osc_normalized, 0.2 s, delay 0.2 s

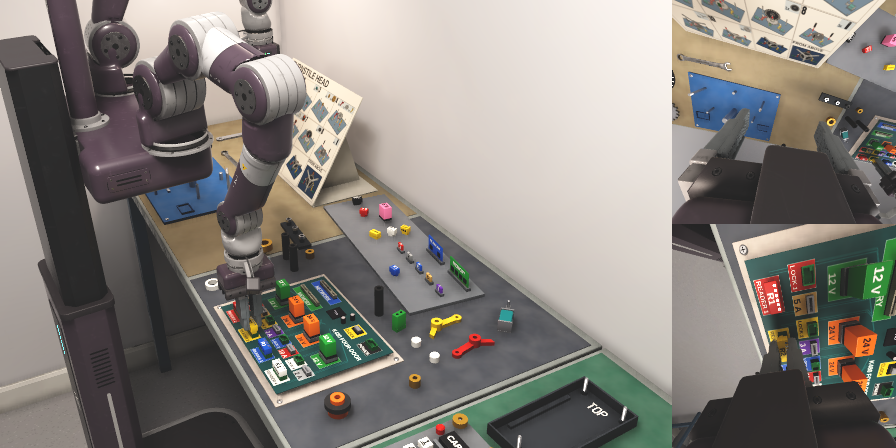R 98 -362 41, 0 0 -100, 100 -7 0, 13. L 387 147 289, 0 0 -100, 0 -100 0, 94. Base. Camera -301 -1407 846, 43 76 -48, 86 -51 -3

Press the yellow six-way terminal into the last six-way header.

[0.001, -0.002, -0.001, 0.000, 0.000, 0.000, 1.00, 0.001, -0.003, 0.000, 0.000, 0.000, 0.000, -1.00, 0.000, 0.000, 0.000]
